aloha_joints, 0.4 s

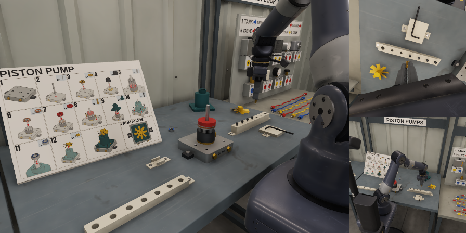R joints 40 35 84 0 61 -72, 418 -300 126, 1 0 -100, -53 85 0, 6. Torso joints 524. Base. Camera -19 519 352, 70 -62 -34, -66 -75 1
[0.700, 0.606, 1.458, 0.005, 1.071, -1.263, 0.06, 0.524, 0.000, 0.000, 0.000]

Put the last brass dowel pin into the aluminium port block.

[0.507, 0.432, 1.641, 0.008, 1.069, -1.209, 0.00, 0.524, 0.000, 0.000, 0.000]
